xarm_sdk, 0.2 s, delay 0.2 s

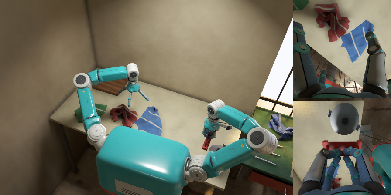R 301 -274 263, -1 0 -100, -63 78 0, 11, tips 0 -11 122, 13 0 123, 0 13 124, -13 0 123. L 449 229 239, 0 0 -100, 100 -2 0, 126, tips 0 73 123, 96 0 109, 0 -73 123, -96 0 109. Base. Camera -667 -269 1460, 66 24 -71, 35 -94 0
right.set_servo_cartesian([301.1, -274.4, 262.9, 179.9, -0.4, -140.9])
right.set_gripper_position(73)
right.move_thumb(0.0, -11.1, 122.3)
right.move_index(13.0, 0.0, 123.4)
right.move_middle(0.0, 13.2, 124.0)
right.move_ring(-13.4, 0.0, 123.3)
left.set_servo_cartesian([448.8, 229.4, 238.7, 180.0, 0.1, 88.9])
left.set_gripper_position(850)
left.move_thumb(0.0, 72.9, 123.0)
left.move_index(96.0, 0.0, 108.6)
left.move_middle(0.0, -72.8, 123.0)
left.move_ring(-96.1, 0.0, 108.6)
base.move(0.0, 0.0, 0.0)

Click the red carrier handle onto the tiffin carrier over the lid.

right.set_servo_cartesian([292.6, -314.5, 264.5, 180.1, -0.4, -155.1])
right.set_gripper_position(0)
right.move_thumb(0.0, 19.9, 94.9)
right.move_index(-29.0, 0.0, 78.0)
right.move_middle(0.0, -30.2, 77.3)
right.move_ring(28.6, 0.0, 78.8)
left.set_servo_cartesian([448.7, 229.3, 238.4, 180.0, 0.1, 88.9])
left.move_thumb(0.0, 73.0, 122.8)
left.move_index(95.7, 0.0, 108.9)
left.move_middle(0.0, -72.2, 122.8)
left.move_ring(-96.0, 0.0, 108.4)
